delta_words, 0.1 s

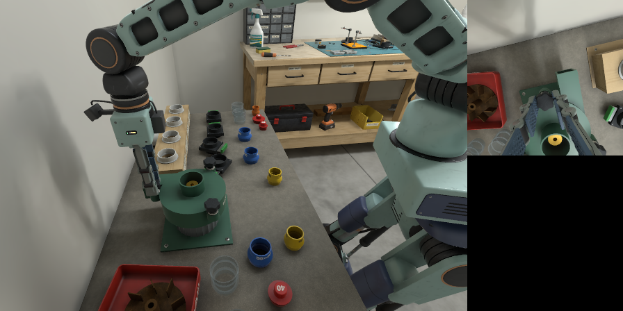R -190 359 419, -1 100 0, -15 0 99, 29. Base. Camera 505, -1 57 82, 100 2 0

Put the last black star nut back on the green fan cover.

R right 1 up 3 cw 11 tipright 1 close 29 B500500500
